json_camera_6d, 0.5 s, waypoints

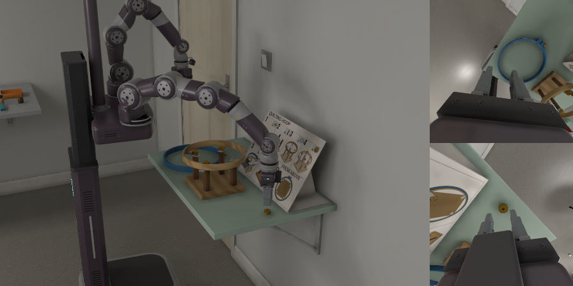R 196 208 1936, 1 93 38, -21 37 -91, 39. L -153 -234 2455, 0 93 36, 73 25 -64, 39. Base. Camera 972, -1 -93 -37
{"right": {"position": [0.196, 0.208, 1.936], "rotation": [0.978, 0.072, -0.195, -0.208, 0.371, -0.905], "gripper": 0.039}, "left": {"position": [-0.153, -0.234, 2.455], "rotation": [0.686, -0.263, 0.679, 0.728, 0.246, -0.640], "gripper": 0.039}, "base": [0.000, 0.000, 0.000]}

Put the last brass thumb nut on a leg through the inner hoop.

{"right": {"position": [0.197, 0.252, 1.947], "rotation": [0.980, 0.070, -0.187, -0.199, 0.372, -0.907], "gripper": 0.039}, "left": {"position": [-0.153, -0.234, 2.455], "rotation": [0.686, -0.262, 0.679, 0.728, 0.246, -0.640], "gripper": 0.039}, "base": [0.000, 0.000, 0.000]}
